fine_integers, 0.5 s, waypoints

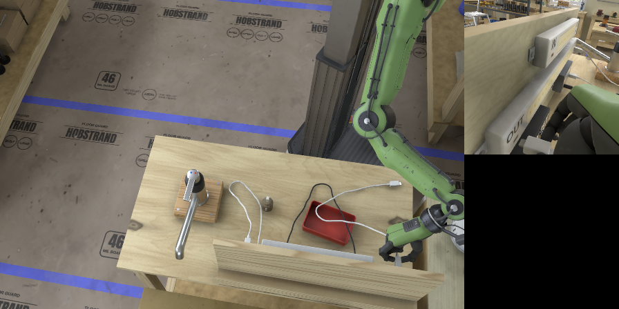R 379 -633 142, 21 -38 -90, -85 -52 3, 5, tips 17 33 107, 18 59 108, 7 45 63, -10 43 55. Base. Camera 288 -1147 1393, -31 37 -88, 80 59 -4
37863,-63255,14205,24906,-13801,5505,481,1713,3260,10656,1815,5947,10772,658,4536,6259,-1013,4290,5542,0,0,0

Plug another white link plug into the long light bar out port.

37994,-64042,14099,24918,-13810,5508,0,1720,3811,10420,1915,5330,10379,662,4536,6201,-1015,4286,5550,2,0,-1
